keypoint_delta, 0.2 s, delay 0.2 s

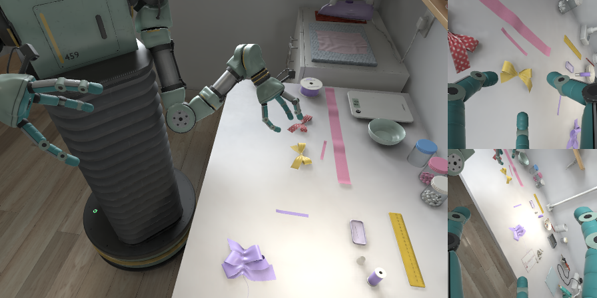R -266 354 423, 85 52 13, 34 -35 -87, 142, tips 0 -82 147, 71 41 147, -71 41 147. L 206 615 721, 57 68 -46, 53 -73 -43, 74, tips 0 45 147, 39 -22 147, -39 -22 146. Camera 1469, 0 72 69, 100 1 0

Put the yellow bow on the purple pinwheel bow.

R500500500500500500500500500 L511512483489516509513483490t500488500i489506500m510506500
